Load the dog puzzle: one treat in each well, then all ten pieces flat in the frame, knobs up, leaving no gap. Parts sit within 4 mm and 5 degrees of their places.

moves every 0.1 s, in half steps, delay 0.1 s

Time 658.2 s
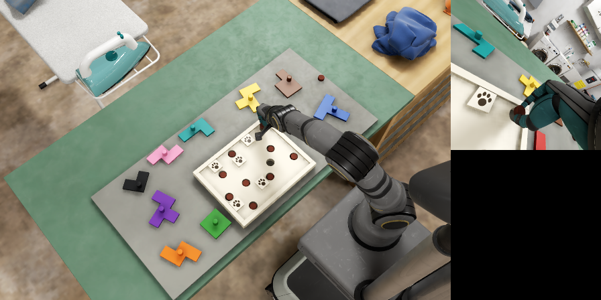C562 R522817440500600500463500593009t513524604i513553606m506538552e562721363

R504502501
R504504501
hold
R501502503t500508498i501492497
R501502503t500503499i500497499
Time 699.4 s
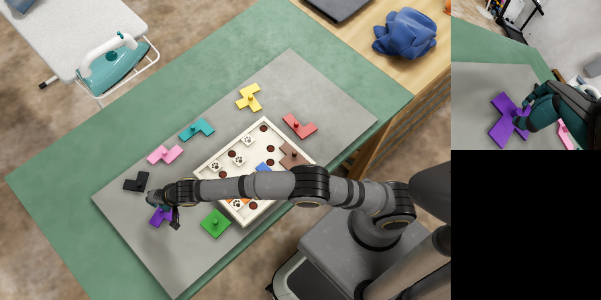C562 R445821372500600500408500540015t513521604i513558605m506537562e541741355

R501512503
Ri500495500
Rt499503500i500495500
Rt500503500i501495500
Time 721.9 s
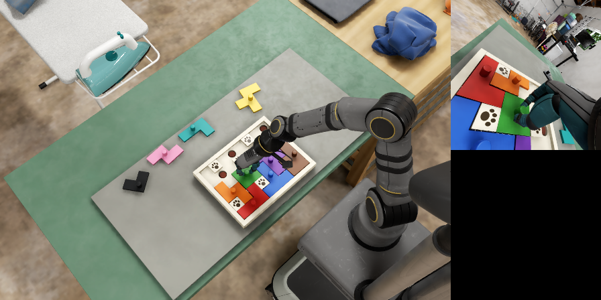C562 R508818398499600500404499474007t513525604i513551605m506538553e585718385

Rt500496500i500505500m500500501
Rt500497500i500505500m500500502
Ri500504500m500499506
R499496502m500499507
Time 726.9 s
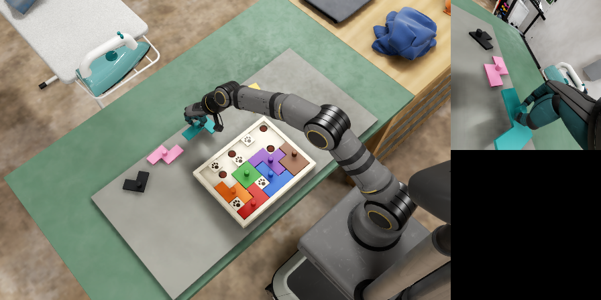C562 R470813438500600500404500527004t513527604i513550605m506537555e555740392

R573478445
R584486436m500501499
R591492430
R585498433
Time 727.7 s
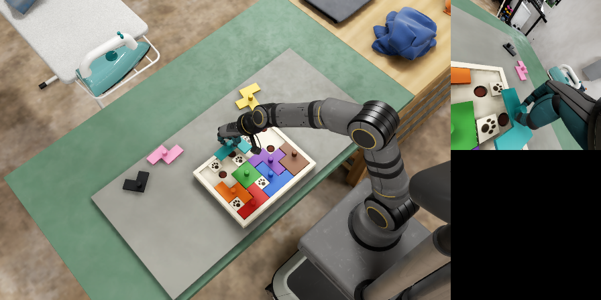C562 R496811418500600500403500526004t513527604i513550605m506538553e575718380

R505514498
hold
R499504502
hold
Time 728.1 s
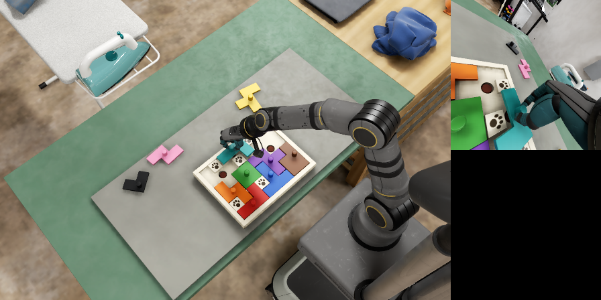C562 R497813417500600500403500526004t513527604i513550605m506538553e576718381

hold
hold
R502506501504506501500
R503512499506512502500
R503516499
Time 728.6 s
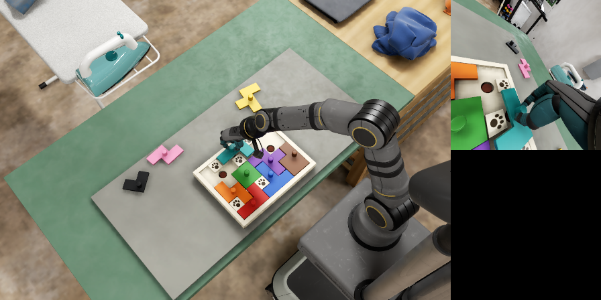C562 R497814417500600501404500528004t513527604i513550605m506538553e575719381

R502514501502506501500
R501512503t502511497
hold
hold
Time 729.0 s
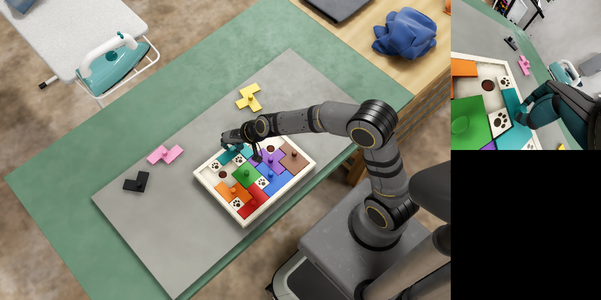C562 R497817417500600502405499532004t513527604i513550605m506538553e575719381

R500500500
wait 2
R499502502
R499504502500498500500t501509498i501492498
R499506502t500503499i500497499
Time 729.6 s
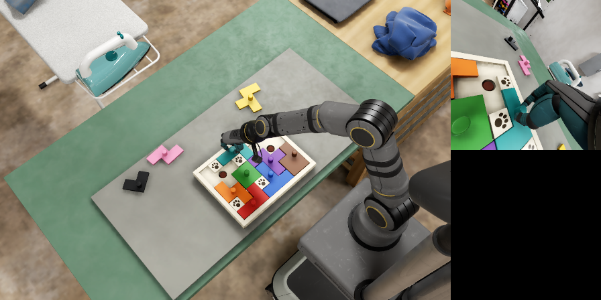C562 R497817417500600502405499531005t513527604i513550605m506538553e574719381

Rt500499500i500501500
Rt500498500
R502502501t500498500i500502500
Rt500498500i500502500
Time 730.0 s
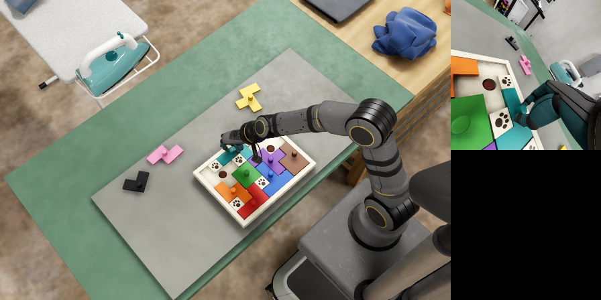C562 R497818417500600503405499531007t513525604i513552605m506538553e574720382

Rt500496500i500504500
hold
Ri500503500m500499504
R500496500m500500505
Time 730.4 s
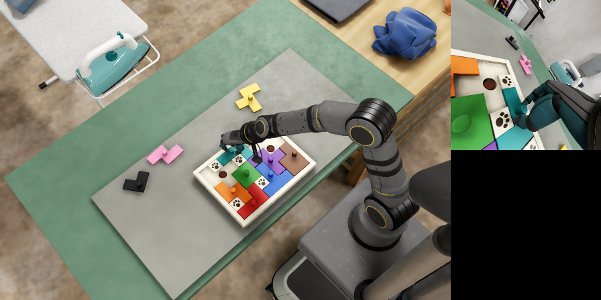C562 R497818417500600503405499531013t513522604i513556605m506538553e574720382

R500484500t500499500m500500505
R499470502i500501500m499500505
R501452503m499499504
R502444501m500500502
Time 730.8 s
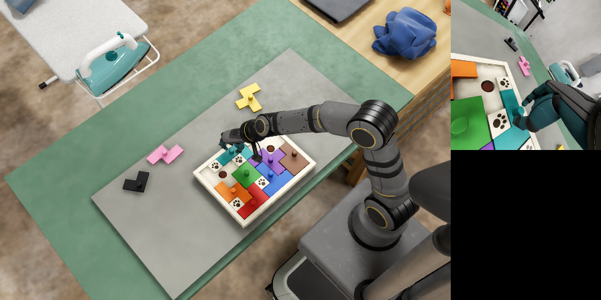C562 R497815417500600502405499531014t512521604i513558605m505537560e575719381

R502448501m500500502
R501462503
R501480503
hold
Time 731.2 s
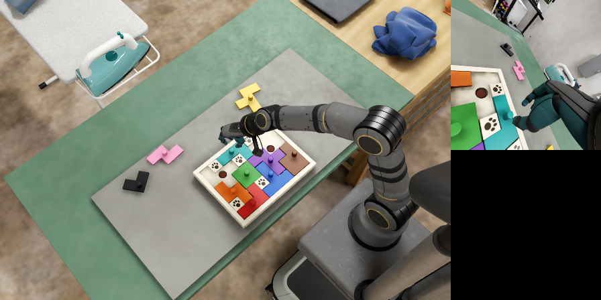C562 R497806417500600502405499531014t512521604i513558605m505537562e577716375

hold
hold
B500504500
B500515500
B500530500
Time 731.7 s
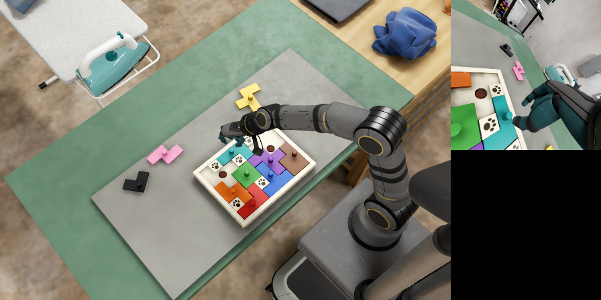C562 R497806417500600502405499531014t512521604i513558605m505537562e577716375

R495500496 B500543500
B500552500
B500556500
B500554500
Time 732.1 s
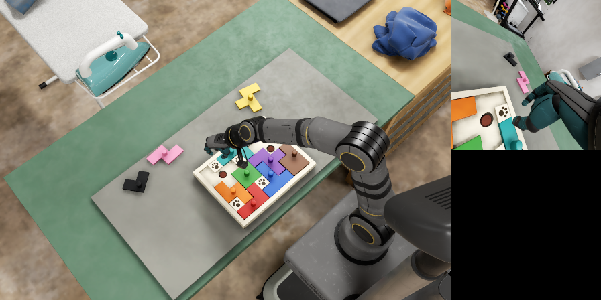C562 R484806406500600502405499531014t512521604i513558605m505537562e564716363

B500547500
B500536500
B500521500
hold
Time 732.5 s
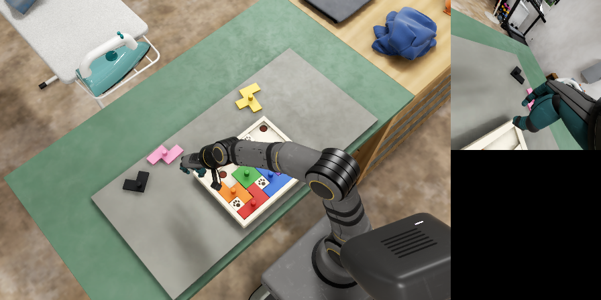C562 R469806392500600503405499531014t512521604i513558605m505537562e549716350

hold
hold
hold
R489496513500502500500
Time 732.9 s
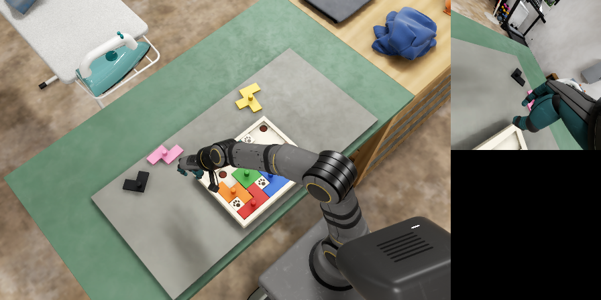C562 R468806391500600502405499531014t512521604i513558605m505537562e548716348

R479494531500506500500
R455502556498516499500
R435516577498528499500
R422528593498536499500
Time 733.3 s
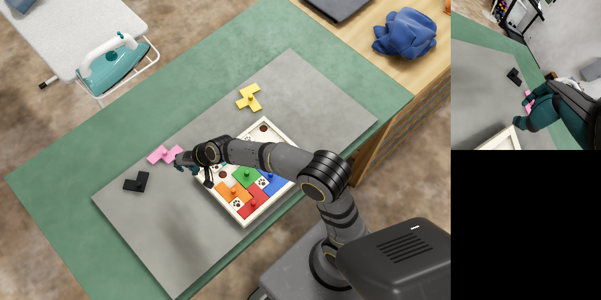C562 R464806395500600502406499534014t512521604i513558605m505537562e544718350

R418536598499540502500
R426538590499536502500
R438536573499530502500
R456532552499520502500
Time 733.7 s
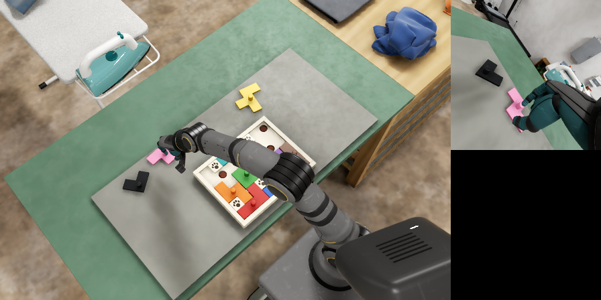C562 R450812412501600500416501555014t512521604i513558605m505537562e527730355

R473528533
R488520517
R497512508
R499508502502500501500
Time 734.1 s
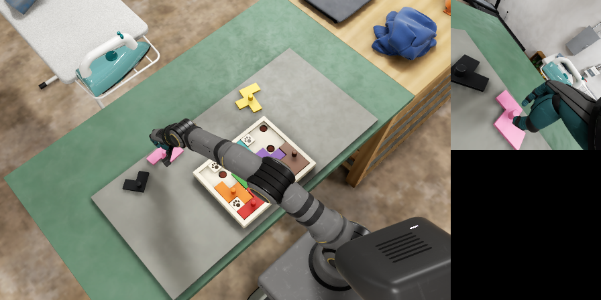C562 R443817419501600499421501562014t512521604i513558605m505537562e520740358

hold
hold
hold
R504510501
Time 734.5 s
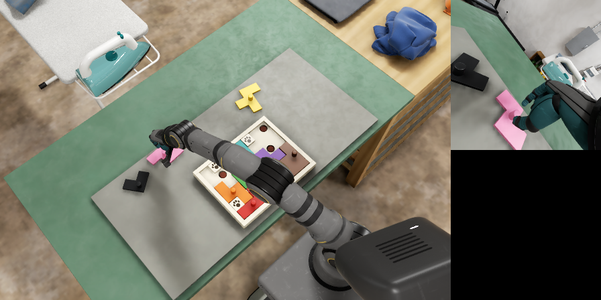C562 R443818419500600500421500562014t512521604i513558605m505537562e520740358

R504520501
R504526501
R502522501t500502500i499498500
R502516501t500505500i499495500
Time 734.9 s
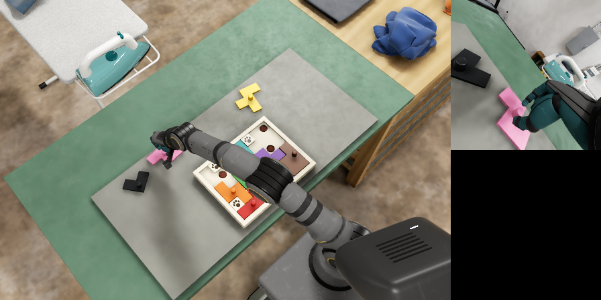C562 R444821419500600500421500562014t512521604i513558605m505537562e520741358

Ri500495500
Rt500504500i500495500
R502500501t500504500i501495500
Rt500504500i501495500
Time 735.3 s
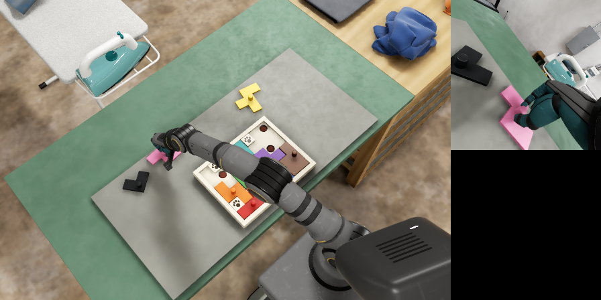C562 R444823419500600500421500562007t513526604i513553606m505537562e519742359

Rt500501500i500498500
Rt501504499i501494498m500500499
Rt501509497i502489496m500500497
Rt501512496i502488495
R502496501m500500497
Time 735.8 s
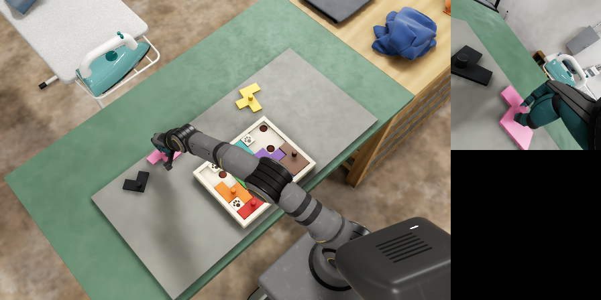C562 R444823419500600500421500562004t513527604i514550605m505537561e519742359

R504482501t501513496i501488496m500500497
R510464501
R531448502m500500497
R556440505
